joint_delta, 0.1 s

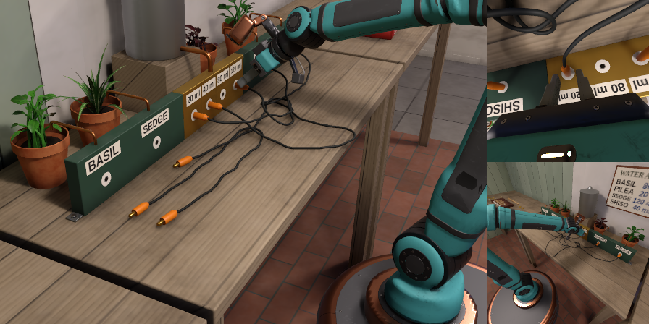R joints 19 -16 128 29 29 -40, 603 -131 66, 70 0 -71, 0 100 0, 30. Camera -23 1138 627, 39 -78 -49, -89 -45 1

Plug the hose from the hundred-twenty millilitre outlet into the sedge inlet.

R492473496530554442500
